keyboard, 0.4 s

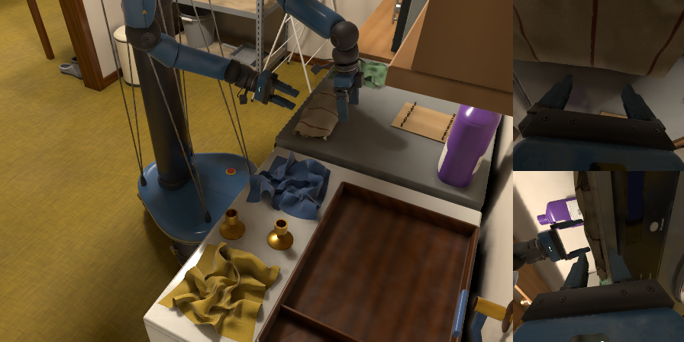R 116 738 1157, 87 19 -45, -17 98 9, 40. L 277 717 1075, 18 98 -9, 46 0 89, 90. Base. Camera 1610, 0 67 74, 100 0 0

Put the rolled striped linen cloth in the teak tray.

R> d5 f1 s2 L> d1 f21
